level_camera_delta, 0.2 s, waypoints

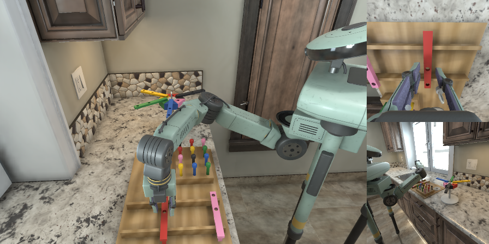R -73 578 453, 0 99 14, -100 0 -4, 36. Base. Camera 654, -1 52 85, 100 2 0

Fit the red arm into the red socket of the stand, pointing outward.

R500513500
